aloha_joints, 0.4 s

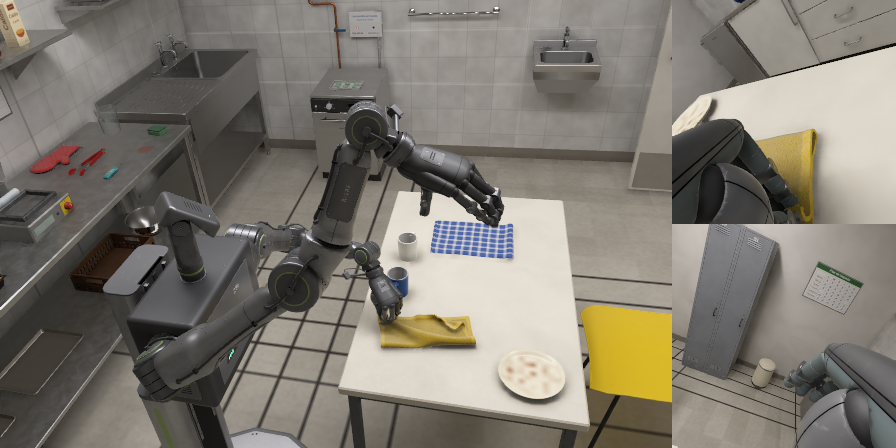R joints 124 19 39 15 -111 31, 718 -67 858, 22 17 -96, 97 -16 19, 114, tips 18 -13 147, 25 124 148, 5 125 149, -15 125 145, -33 123 122. L joints -6 55 116 72 -66 -28, 447 442 31, 0 0 -100, -71 71 0, 0, tips 16 -43 148, 22 -61 150, 5 -60 149, -15 -58 145, -33 -60 130. Torso joints 705. Camera 767 -968 1459, -25 78 -57, 96 25 -9
[-0.113, 0.962, 2.032, 1.257, -1.144, -0.483, 0.00, 0.016, -0.043, 0.148, 0.022, -0.061, 0.150, 0.005, -0.060, 0.149, -0.015, -0.058, 0.145, -0.033, -0.060, 0.130, 2.164, 0.326, 0.674, 0.257, -1.937, 0.532, 1.00, 0.018, -0.013, 0.147, 0.025, 0.124, 0.148, 0.005, 0.125, 0.149, -0.015, 0.125, 0.145, -0.033, 0.123, 0.122, 0.705]

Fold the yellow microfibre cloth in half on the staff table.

[-0.112, 0.962, 2.032, 1.256, -1.146, -0.482, 0.00, 0.022, -0.075, 0.135, 0.023, -0.042, 0.142, 0.006, -0.053, 0.145, -0.015, -0.058, 0.145, -0.033, -0.060, 0.130, 2.163, 0.326, 0.675, 0.257, -1.937, 0.532, 1.00, 0.018, -0.013, 0.147, 0.025, 0.124, 0.148, 0.005, 0.125, 0.149, -0.015, 0.125, 0.145, -0.033, 0.123, 0.122, 0.705]
